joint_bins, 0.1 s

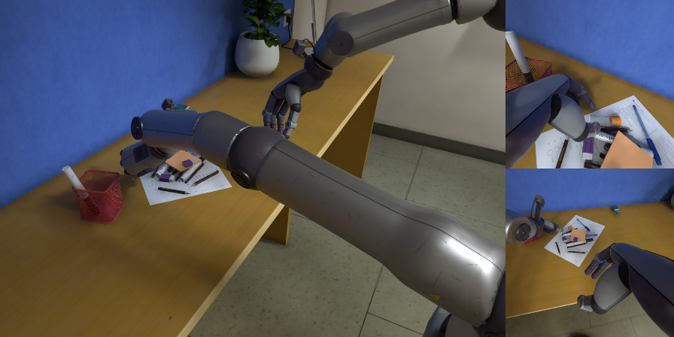R joints -31 49 78 -16 36 56, 585 93 180, -27 46 -84, 94 -5 -34, 45, tips 16 21 136, 25 82 138, 5 82 138, -15 83 134. L joints 13 70 34 142 -29 -92, 826 319 46, 53 -40 -75, -40 -90 19, 9, tips 17 -29 137, 24 -73 138, 6 -37 98, -11 -31 89. Camera -34 653 611, 66 -52 -54, -61 -80 3

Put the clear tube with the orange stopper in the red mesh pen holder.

128 128 128 128 128 128 109 128 128 128 128 128 128 128 128 128 128 128 128 129 133 120 132 126 122 21 128 128 128 128 128 128 128 128 128 128 128 128
